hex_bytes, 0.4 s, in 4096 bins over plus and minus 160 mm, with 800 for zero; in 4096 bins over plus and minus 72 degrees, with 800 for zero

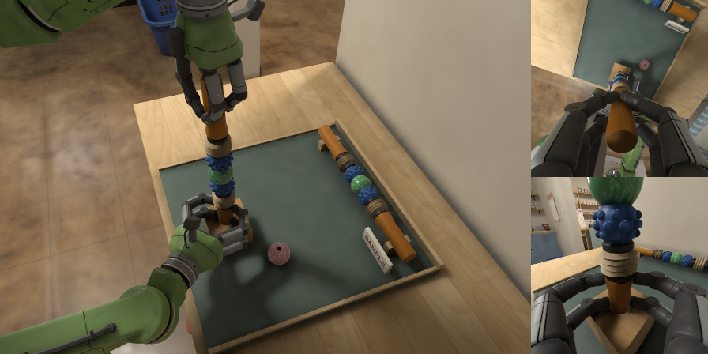R -67 643 473, 42 14 90, 91 0 -42, 28, tips 18 -22 129, 18 22 129, -18 20 129, -18 -20 129. L -71 390 466, 0 100 0, 64 0 -77, 0, tips 20 8 145, 18 -7 145, -18 -6 144, -18 10 145. Base. Camera 731, 1 76 65, 100 -1 0

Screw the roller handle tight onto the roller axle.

800800800800800800E4E8008008008008008008008008008008008008058037FB7FF800794BFE7F584A81680079A81480079F815800859815800800800
